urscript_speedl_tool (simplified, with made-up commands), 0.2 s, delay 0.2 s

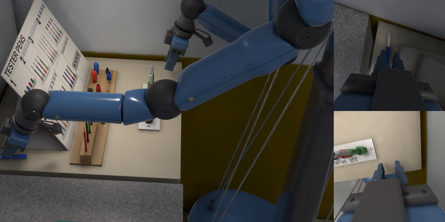R 56 1016 1403, -26 96 1, 3 0 100, 30. L -385 1039 1010, -46 87 16, 0 -18 98, 22. Base. Camera 1943, 3 66 75, 100 -5 0

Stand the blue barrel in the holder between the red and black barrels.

right: speedl(in_tool([0.000, 0.000, 0.000, 0.00, 0.00, 0.00]), a=5)
right: rq_move(175)
left: speedl(in_tool([0.000, 0.000, 0.000, 0.00, 0.00, 0.00]), a=5)
left: rq_move(196)
set_base([0.000, 0.000, 0.00])
